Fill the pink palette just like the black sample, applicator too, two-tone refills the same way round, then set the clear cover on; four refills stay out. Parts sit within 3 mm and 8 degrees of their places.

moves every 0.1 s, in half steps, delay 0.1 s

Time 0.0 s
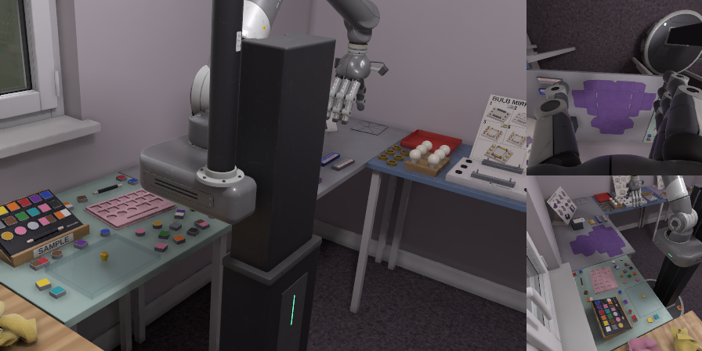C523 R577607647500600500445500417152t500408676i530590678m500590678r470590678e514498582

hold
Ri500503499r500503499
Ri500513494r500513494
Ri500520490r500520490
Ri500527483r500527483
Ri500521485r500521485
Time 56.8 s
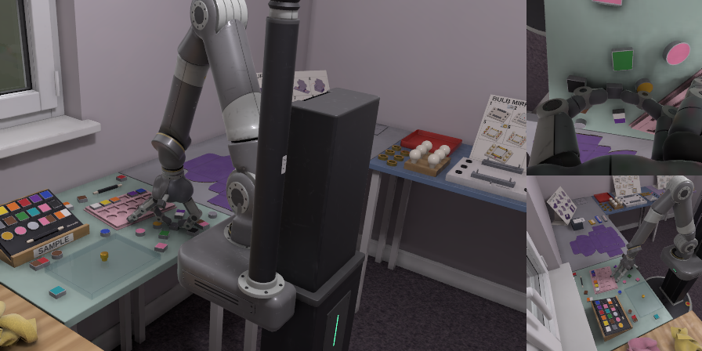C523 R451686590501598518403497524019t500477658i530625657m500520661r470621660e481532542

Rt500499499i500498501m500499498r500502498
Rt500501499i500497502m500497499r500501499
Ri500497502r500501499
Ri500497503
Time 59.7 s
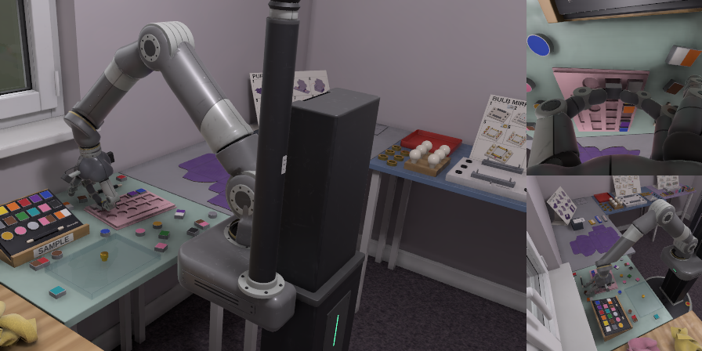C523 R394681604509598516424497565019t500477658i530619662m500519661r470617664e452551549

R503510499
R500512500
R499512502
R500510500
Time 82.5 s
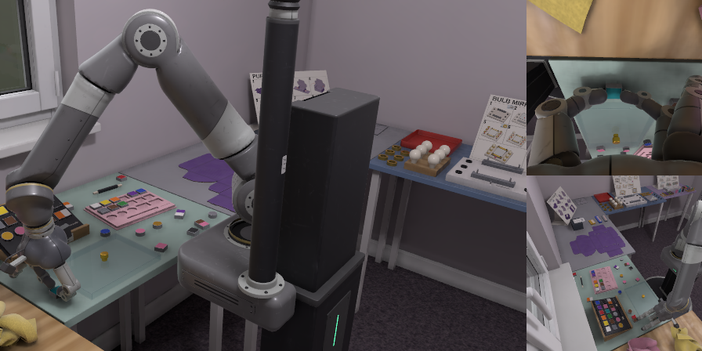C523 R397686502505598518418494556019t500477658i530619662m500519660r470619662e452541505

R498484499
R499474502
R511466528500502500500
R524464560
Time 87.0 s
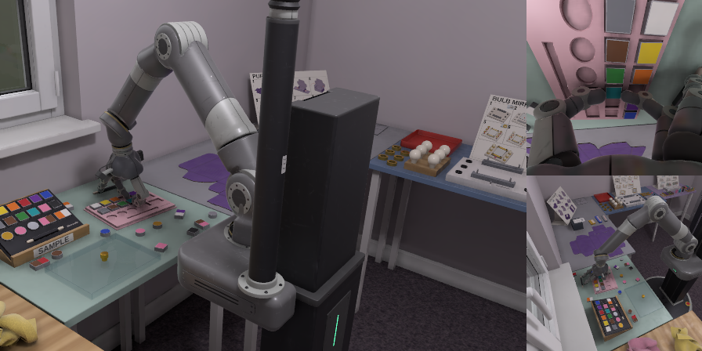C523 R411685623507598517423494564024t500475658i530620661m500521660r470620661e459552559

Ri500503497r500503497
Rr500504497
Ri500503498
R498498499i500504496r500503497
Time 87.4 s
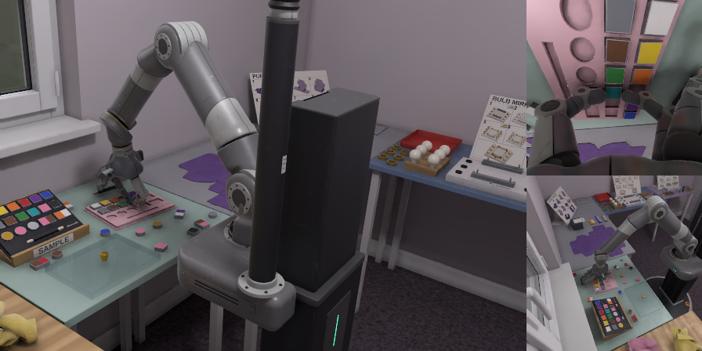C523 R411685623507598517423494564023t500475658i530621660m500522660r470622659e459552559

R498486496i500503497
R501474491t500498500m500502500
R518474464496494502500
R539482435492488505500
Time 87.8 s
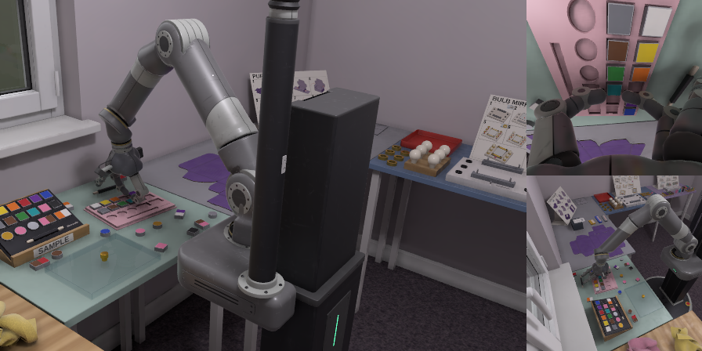C523 R411681621506598517423494563025t500475658i530625657m500523660r470624657e460550557

R552486417490486508500
R555490409487482509500
R555492409485480509500
R556496410483480508500
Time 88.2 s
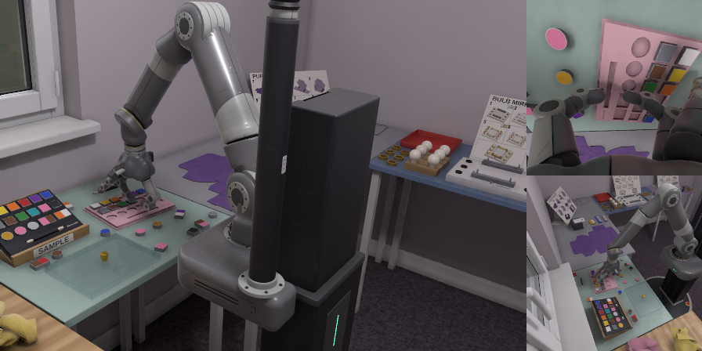C523 R422679602499599510416493553027t500474658i530625657m500524660r470624657e472539551

R556498410481480507500
R555498409481480507500
R555500409482480505500
R555504409482480505500
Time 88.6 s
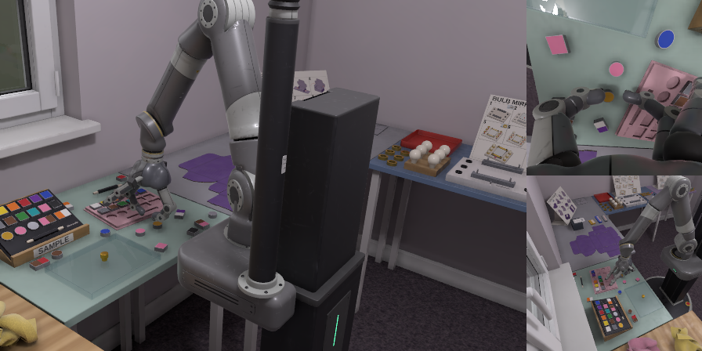C523 R434678582492600498409494541027t500473658i530625657m500524660r470624657e485532546

R551506414483482504500
R546508423486484503500
R533508443489490503500
R520508465
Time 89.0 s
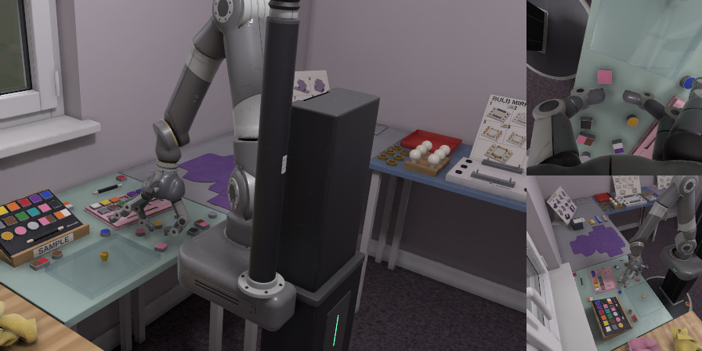C523 R445680564490599487404494529027t500473658i530625657m500524660r470624657e493528541

R510506485
R503502495
hold
hold
R498508499
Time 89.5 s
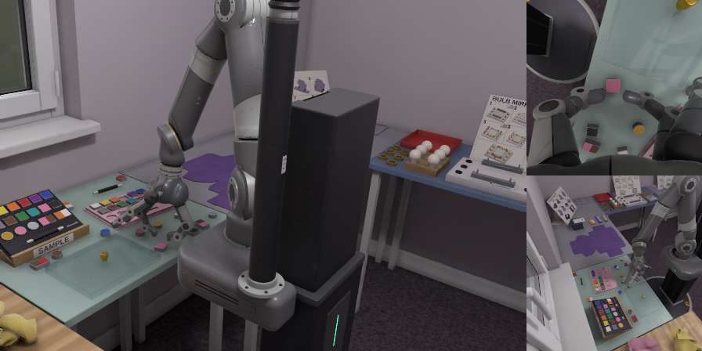C523 R447681561490598485404494528027t500473658i530625657m500524660r470624657e494528540

R499516497
R498520496
R498522496
R499518497
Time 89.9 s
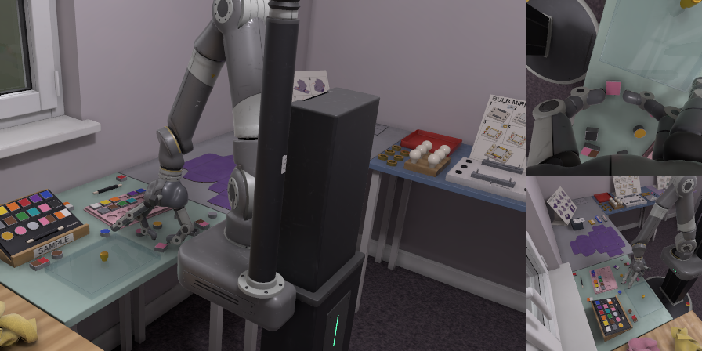C523 R446683560490598485404494528027t500473658i530625657m500524660r470624657e493529543

R499512497
R500506500
R500502500
hold
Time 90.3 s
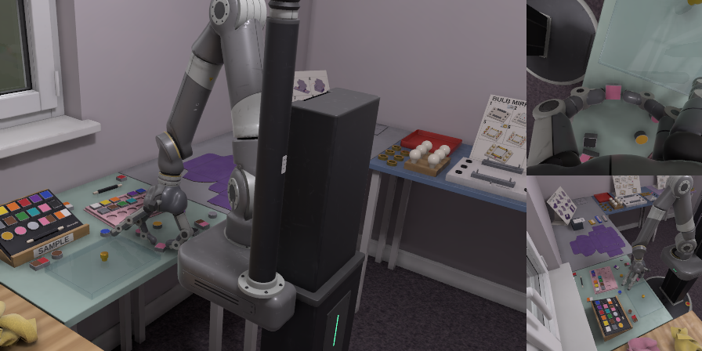C523 R446686560490598485404494529027t500473658i530625657m500524660r470624657e491531546

Rt500505500m500495500
Rt500506500
Rm500495500
Rt500504500m500494500
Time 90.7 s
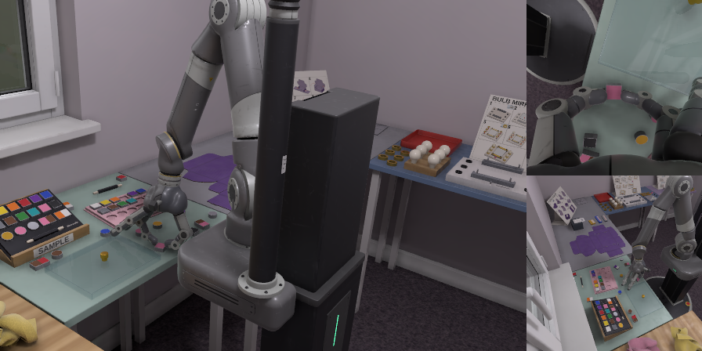C523 R446686560490598485404494528019t500477658i530625657m500520661r470624657e491531545

Rt500499499i500498501m500498498r500499501
Ri500496503r500497503
Ri500496504m500498498r500496504
Rt500501499i500498502
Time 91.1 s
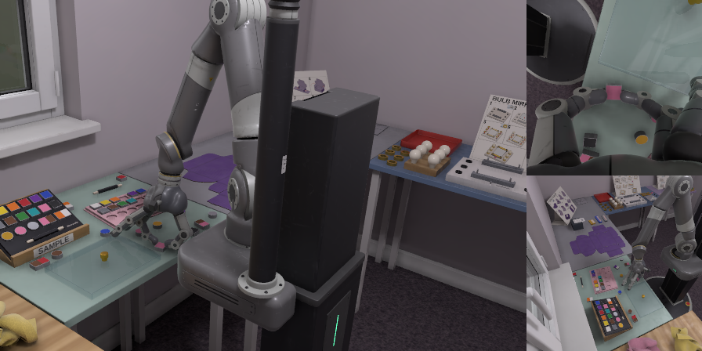C523 R446686560490598485404494528019t500476658i530622659m500519660r470623659e491530545

Ri500496503r500499501
Ri500497502
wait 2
R500498500i500499501
R500494500
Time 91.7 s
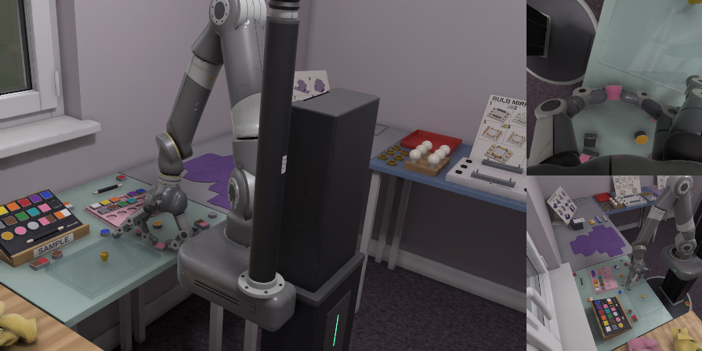C523 R446686560490598485404494528019t500476658i530618662m500519660r470621661e491531545

R501484503
R499476509
R489476533499504502500
R476482561499508502500
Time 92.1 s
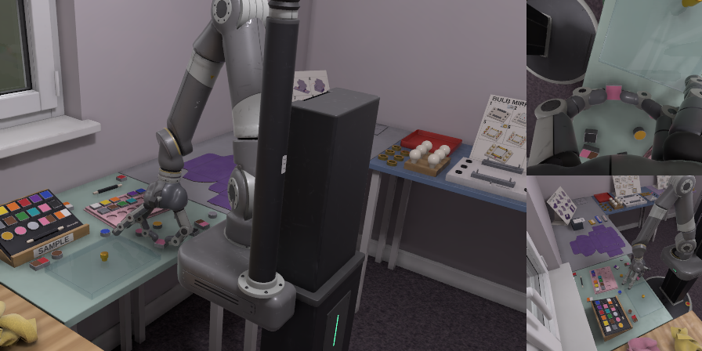C523 R446683560490598485404494528019t500476658i530618663m500519660r470621660e493529543

R468488581498512499500
R462490587498514499500
R460492590500516500500
R462494592502518501500
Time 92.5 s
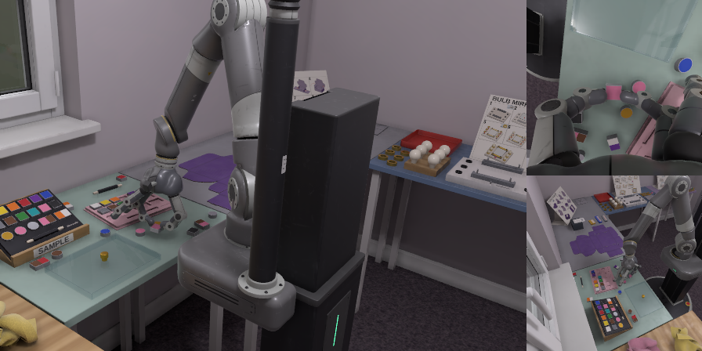C523 R439680576488598485407494536019t500476658i530617663m500519660r470621660e491532549

R462496592502518501500
R462496592502518501500
R460498590502516501500
R462498592502516501500
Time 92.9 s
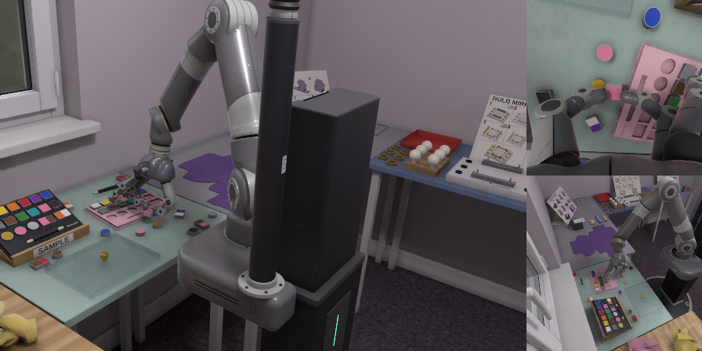C523 R431679597486598487413494549019t500476658i530617663m500519660r470621660e487538558

R462500592502518501500
R463502590502518501500
R462504583502514501500e480544544
R468508574502512501500
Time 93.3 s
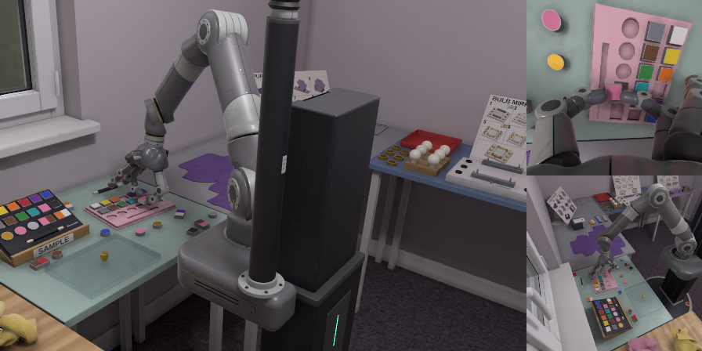C523 R422679617485598489420494560019t500476658i530617663m500519660r470621660e481546568

R478508554
R487506532502504501500
R494502513
hold
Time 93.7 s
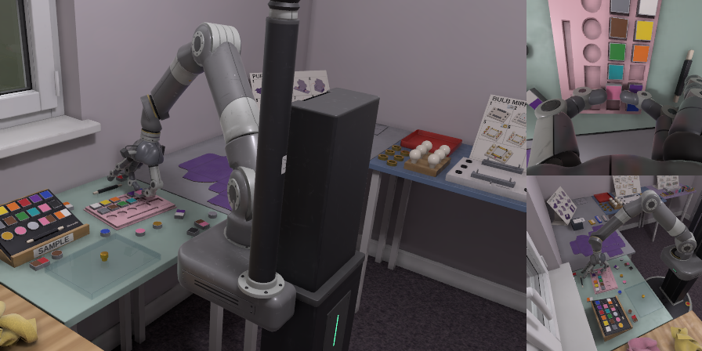C523 R417681629484598490424495564019t500476658i530617663m500519660r470621660e478554575

hold
R500504500
R500510500
R500512500
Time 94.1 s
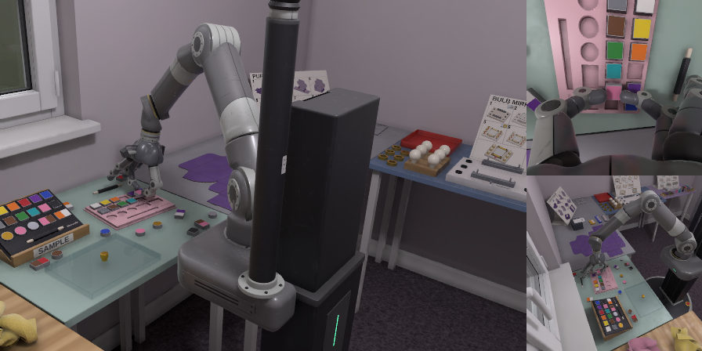C523 R417681630484598490424494565019t500476658i530617663m500519660r470621660e478554575

R500512500
R500510500
R500510500
R500508500
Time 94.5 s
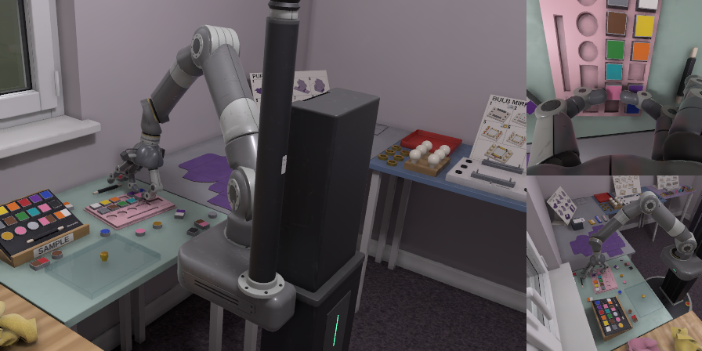C523 R417684630484598490424494565019t500476658i530617663m500519660r470621660e477555576

R500508500m500499500
Rt500501500
R500502500t500499500m500501500
Rt500498500m500502500
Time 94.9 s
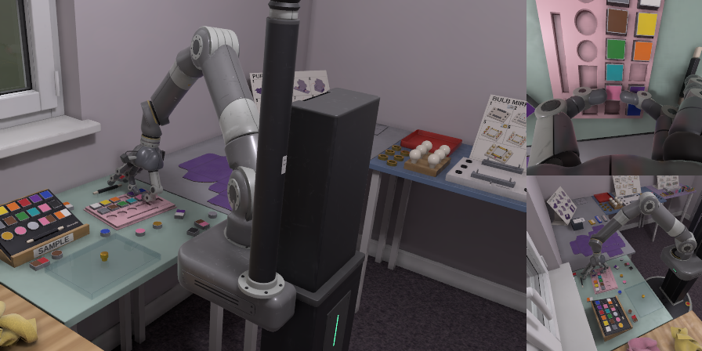C523 R417685630484598490424494565019t500476658i530617663m500519660r470621660e477556576

hold
Rt500499500i500503498m500503500r500502499
Ri500505496m500502500r500503498
Ri500505496r500503497
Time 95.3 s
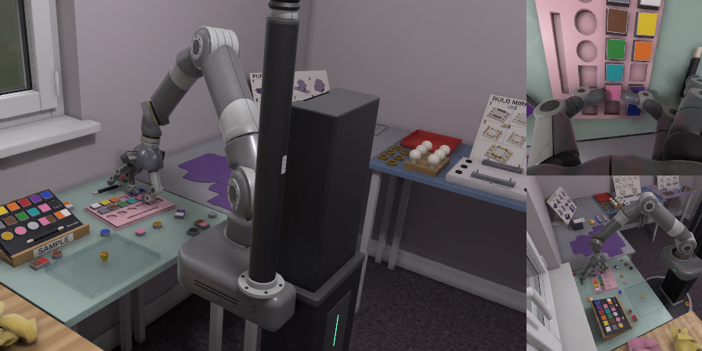C523 R417685630484598490424494565023t500475658i530620661m500522660r470622660e477556576

Ri500504497
Rr500502498
Rt500501500i500501499
R500498500
R502488501i500502498
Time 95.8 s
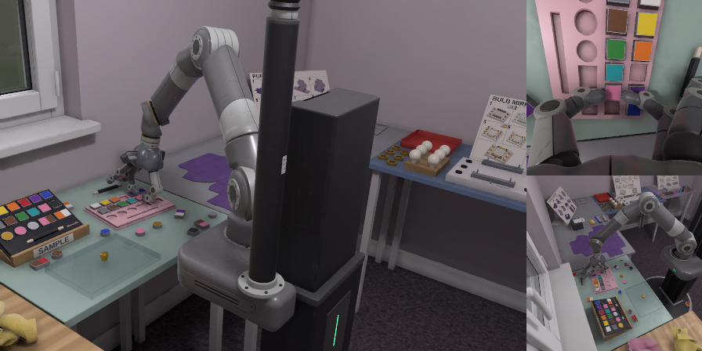C523 R417685630484598490424494565024t500475658i530623659m500522660r470624657e477556576

R507478500500498500500t500498500m500502500
R529476480t500498500
R553482457498496499500i500503497
R568486444500494500500
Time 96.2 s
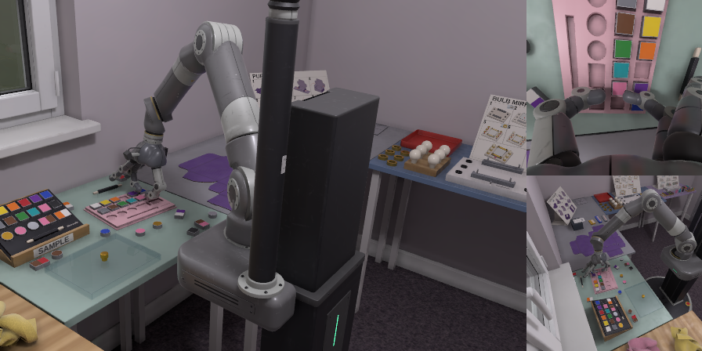C523 R421681627484598490423494564027t500474658i530622659m500524660r470624657e479553574

R573490437500490500500
R576492432498488499500
R574494431498486499500
R574494431498484499500
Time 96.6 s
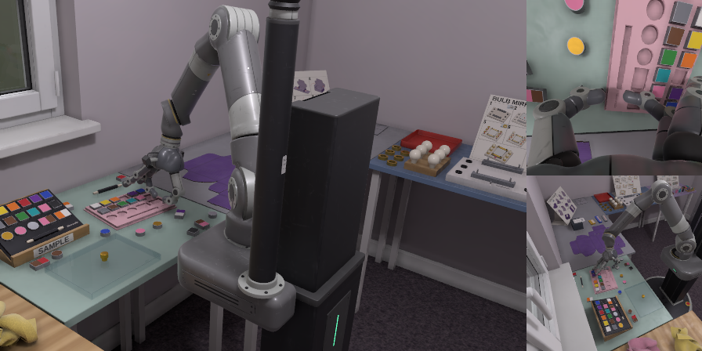C523 R437679613484598489418493558027t500474658i530622659m500524660r470624657e489542565

R574496431498484499500
R572500430498484499500
R570502430499484497500
R565504434499486497500
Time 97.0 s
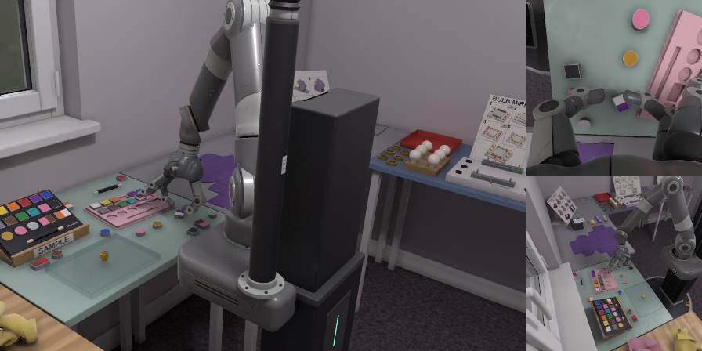C523 R453679597486598488412493547027t500474658i530622659m500524660r470624657e497534556

R559508440498488499500
R544510457498492499500
R527508477
R511504490
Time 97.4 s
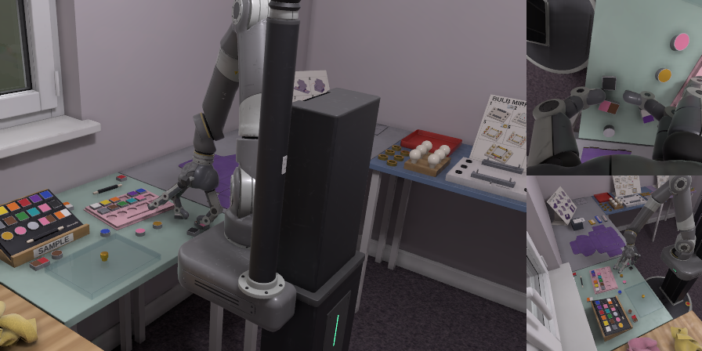C523 R465680586487598487409493540027t500474658i530622659m500524660r470624657e502530548

hold
R500500500
hold
R500502500
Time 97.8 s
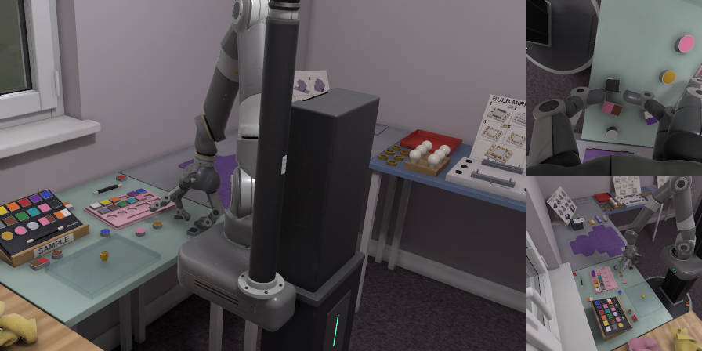C523 R465680585488598487409494540027t500474658i530622659m500524660r470624657e502530548

R499508497
R498514496
R498520496
R498522496
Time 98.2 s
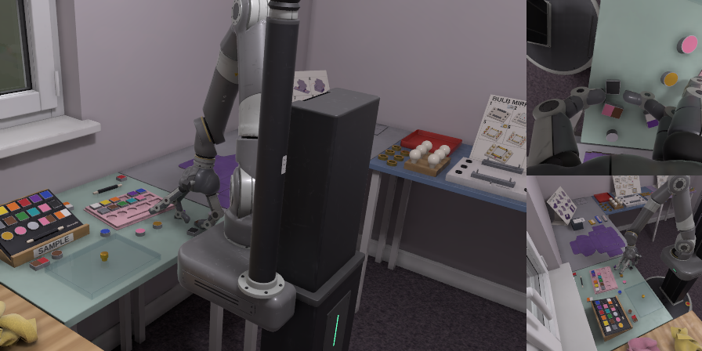C523 R465683585488598486409494540027t500474658i530622659m500524660r470624657e502531549

R499520497
R499512497
R499506497
hold
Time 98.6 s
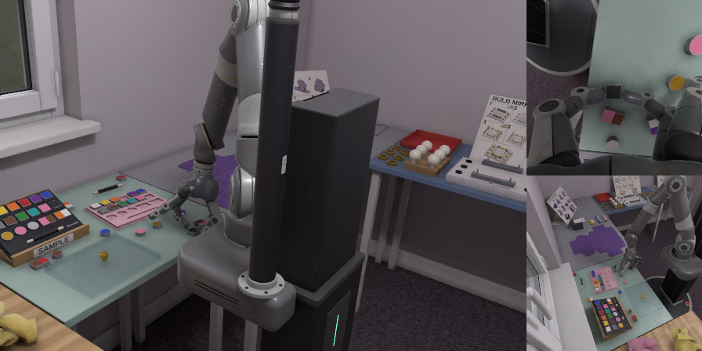C523 R465686584488598486409494540027t500474658i530622659m500524660r470624657e501532553

R500500500
Rt500505500i500502498m500496500
Rt500506500m500495500
Rm500495500
Rt500504500m500495500
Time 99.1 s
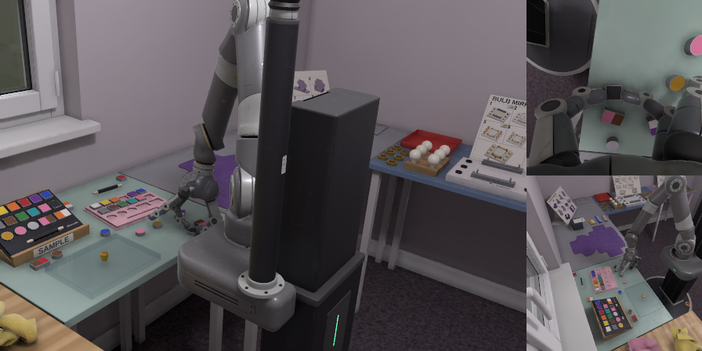C523 R465687584488598486409494540021t500477658i530622660m500521660r470624657e501533553

Rt500499500m500498499
Ri500501499r500497503
Rt500499499r500496504
Rt500501499i500500499m500498499r500495504
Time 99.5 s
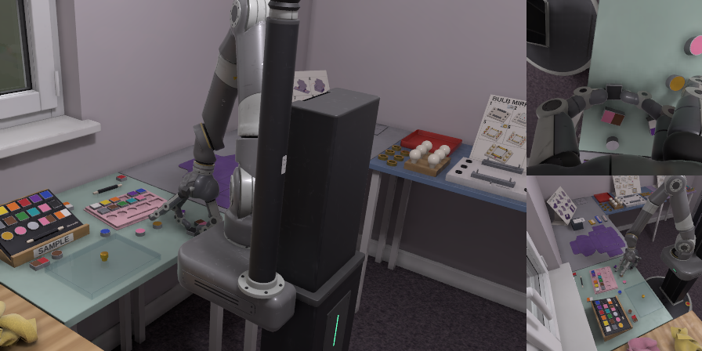C523 R465686584488598486409494540019t500477658i530621661m500520660r470623658e501533553

Ri500501499r500498502
hold
Rr500498501
Ri500503497r500499500
R500498500
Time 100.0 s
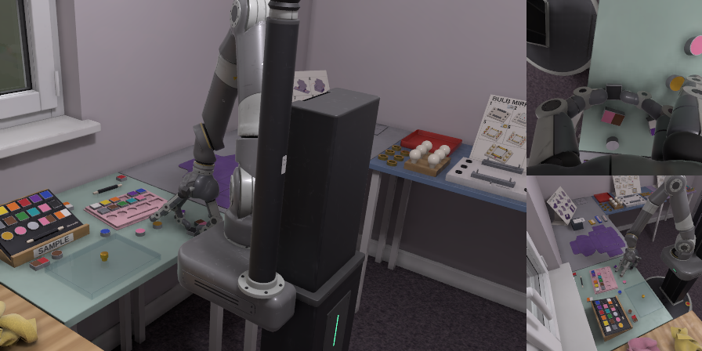C523 R465687584488598486409494540019t500477658i530618663m500520660r470620661e501533553

R500494500r500499500
R501484503
R499476509
R478474531500504500500
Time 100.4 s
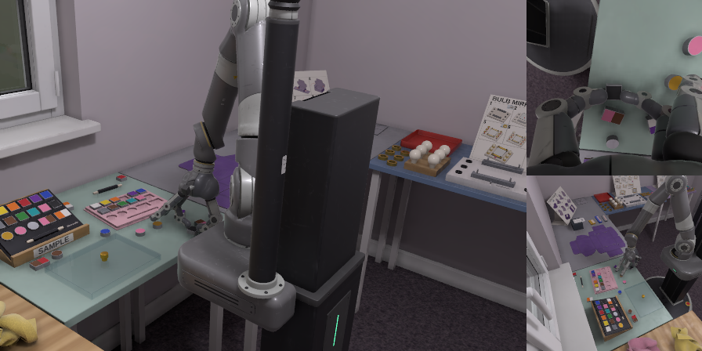C523 R465685584488598486409494540019t500477658i530616665m500520660r470618662e501532552

R456480555500508500500
R442488570498510499500
R436490576500512500500
R435492577500514500500
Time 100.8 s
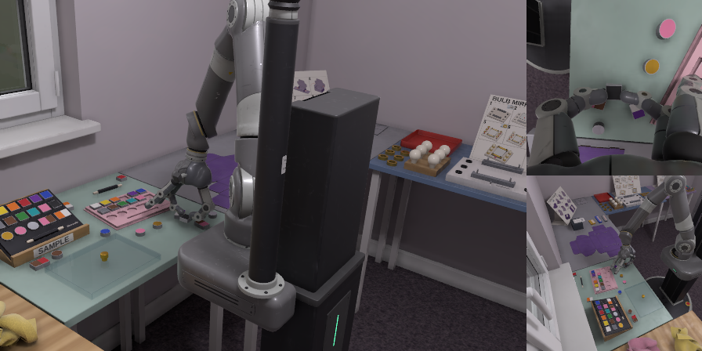C523 R457680595487598487411495545019t500477658i530615665m500520660r470617662e498533554

R435494577500514500500
R434496579502514501500
R434498579502514501500
R435498577502512501500
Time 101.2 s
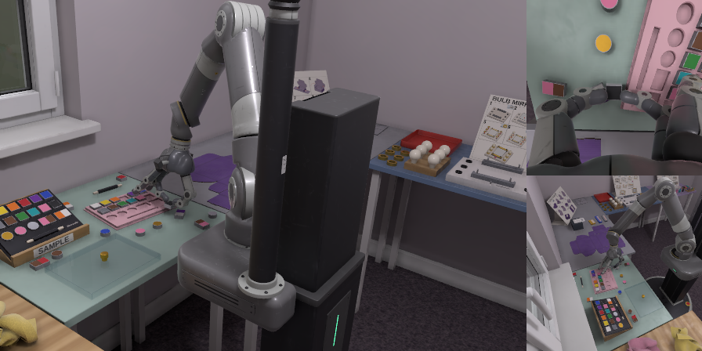C523 R442679612486598488416495554019t500477658i530615665m500520660r470617662e491540564

R437502578502512501500
R440504573502512501500
R445506565502510501500
R461508547503506502500
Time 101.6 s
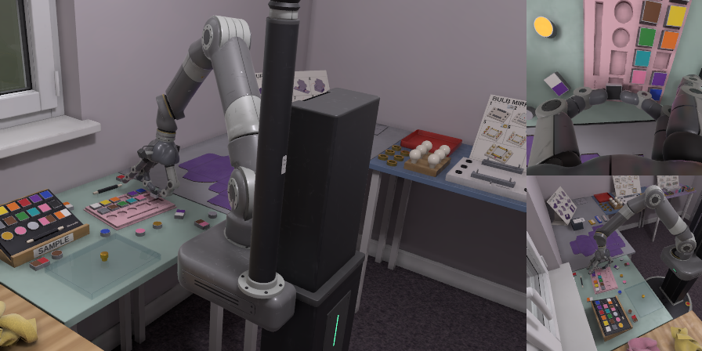C523 R428679629486598489422496562019t500477658i530615665m500520660r470617662e483550573

R477508528503504502500
R490502512
hold
hold
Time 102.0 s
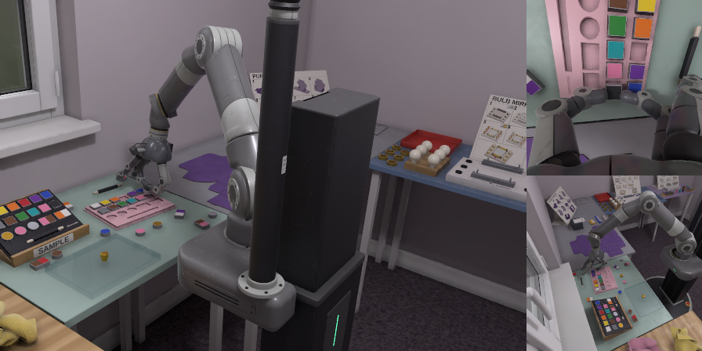C523 R422681636485598490424495565019t500477658i530615665m500520660r470617662e479555577

hold
R500506500
R500510500
R500512500
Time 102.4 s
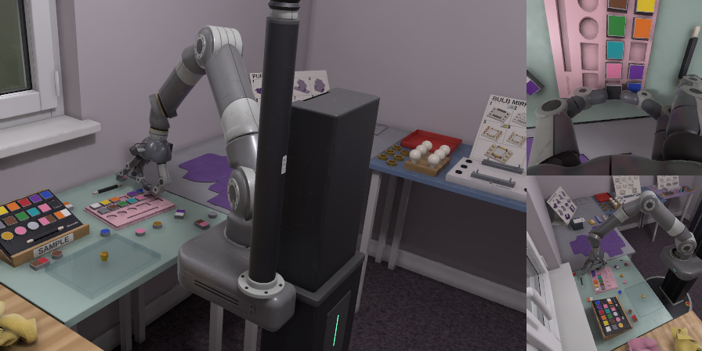C523 R422681636484598491424494564019t500477658i530615665m500520660r470617662e479555577

R500510500
R500510500
R501512498
R501510498
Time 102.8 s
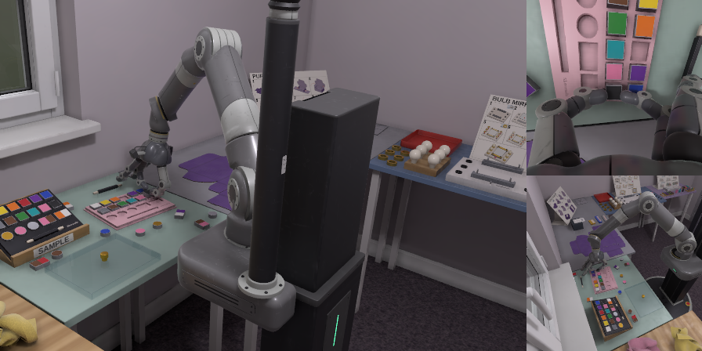C523 R422683636484598491424494564019t500477658i530615665m500520660r470617662e479557578

R500508500i500504497m500499500
Rt500501500i500502499
Rt500499500i500499500m500501500
Rt500497500i500499501m500502500
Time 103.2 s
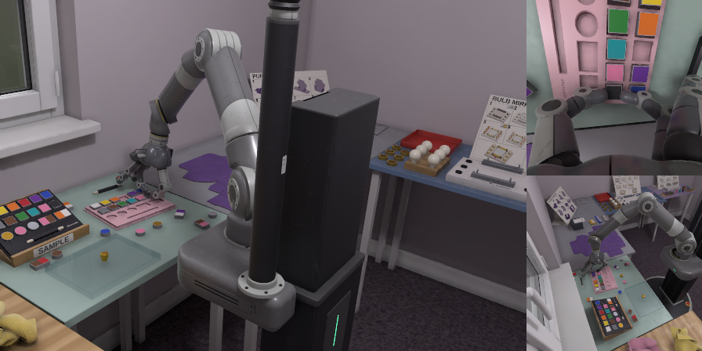C523 R422685636484598491424494564019t500477658i530617664m500520660r470617662e478557578

Ri500498502
Rt500499500i500504497m500502500r500504498
Ri500506495r500505497
Ri500507494r500505496
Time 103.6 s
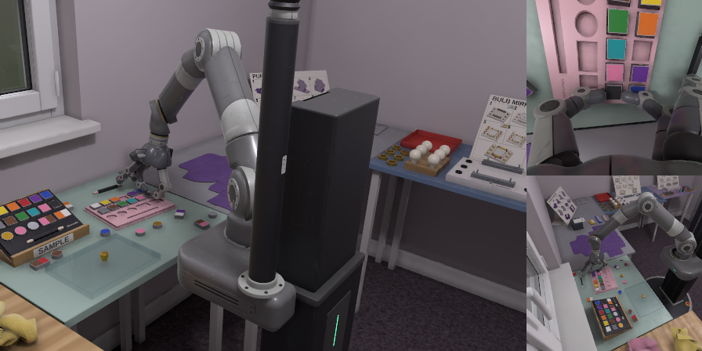C523 R422685636484598491424494564023t500475658i530616665m500522660r470619661e478557578

Ri500505495
Ri500503497
Ri500503498
R500498500r500501499
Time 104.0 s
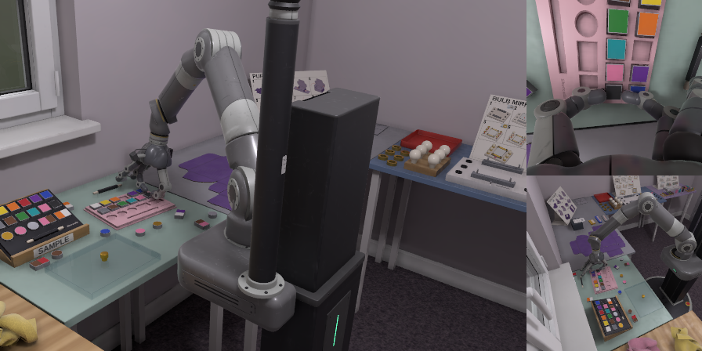C523 R422685636484598491424494564024t500475658i530623658m500522660r470624658e478557578

R502488501
R504476498t500499500m500502500
R513474475499512502500i500501499
R522480450496524502500
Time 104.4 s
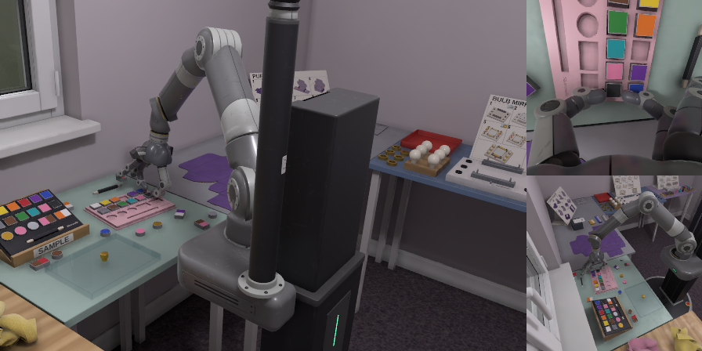C523 R423683636484598491424494564024t500475658i530623658m500523660r470624657e479556577

R526488440497530505500t500499500i500502498e528456463
R523492441497532505500e528458463
R523494444497534505500
R521496444498534503500
